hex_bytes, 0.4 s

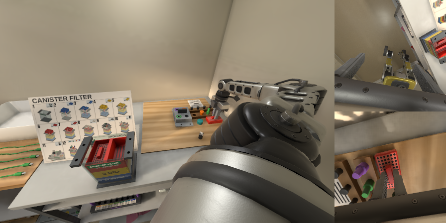R 303 456 539, 0 100 0, 17 0 -99, 15. L -365 89 -42, 0 100 0, 59 0 81, 110. Base. Head -54 38. Camera 507, 0 61 79, 100 0 0

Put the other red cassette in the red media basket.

7FC7FF7D9800800800FFF800800800800800800000800800800800800
